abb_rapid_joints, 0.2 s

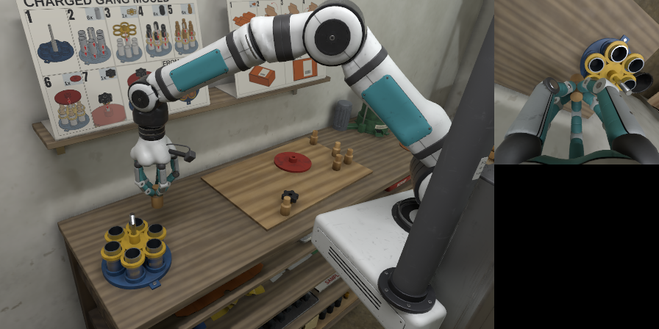R joints -49 40 80 0 60 -31, 470 477 176, 0 -1 -100, 17 99 -1, 16, tips 0 -16 146, 15 -5 146, 9 13 147, -10 13 146, -15 -5 147. Torso joints 740. Base. Camera -305 629 723, 76 -40 -52, -42 -90 7
MoveAbsJ [-49.3,40.4,80.1,-0.3,59.6,-30.9], vmax, fine, tool0;
g_MoveTo 15.9;
Set_thumb [0.0,-15.7,146.5];
Set_index [14.8,-4.9,146.1];
Set_middle [9.4,12.8,146.9];
Set_ring [-9.9,13.0,146.4];
Set_little [-15.3,-5.2,146.9];
Set_torso [740.2];
Set_base [0.0,0.0,0.0];

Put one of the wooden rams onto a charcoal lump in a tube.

MoveAbsJ [-51.9,44.9,73.0,0.0,62.0,-29.0], vmax, fine, tool0;
g_MoveTo 0.9;
Set_thumb [0.0,-7.7,142.3];
Set_index [3.6,-1.0,139.4];
Set_middle [1.3,1.0,139.7];
Set_ring [-2.4,2.4,139.8];
Set_little [-2.3,-0.2,139.5];
Set_base [-0.1,-0.1,0.0];
